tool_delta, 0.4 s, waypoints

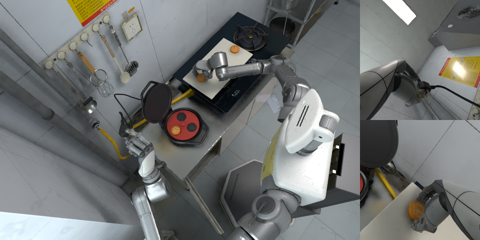R -3 1214 854, 0 100 0, -82 0 57, 52, tips 13 16 134, 26 84 136, 7 85 135, -11 43 69. L -260 728 296, -73 -33 60, -51 85 -15, 3, tips 18 -42 131, 17 -76 134, 7 -49 68, -11 -46 60. Base. Camera 1953, -10 90 42, 99 11 0

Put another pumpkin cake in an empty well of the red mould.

R500500494500500500483t501506499i500497500m500497499r500500497 L500500500500500500497t499465480i511560461m500501500r500500500 B500500500
